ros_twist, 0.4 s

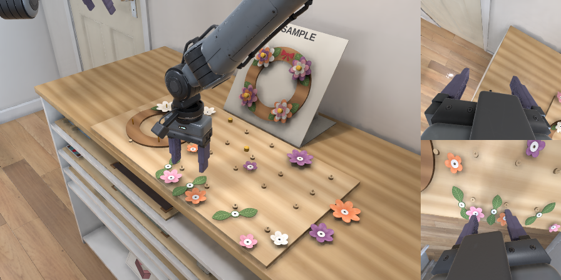R 38 -303 74, 0 0 -100, 5 -100 0, 62. L 508 380 222, 45 0 -89, 0 -100 0, 94. Base. Camera -539 -684 612, 72 40 -57, 49 -87 0

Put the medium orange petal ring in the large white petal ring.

right_twist: {linear: {x: -0.090, y: -0.087, z: -0.031}, angular: {x: 0.00, y: 0.01, z: -0.03}}
right_gripper: {position: 0.062}
left_twist: {linear: {x: 0.000, y: 0.000, z: 0.000}, angular: {x: 0.00, y: 0.00, z: 0.00}}
left_gripper: {position: 0.094}
cmd_vel: {linear: {x: 0.000, y: 0.000}, angular: {z: 0.000}}
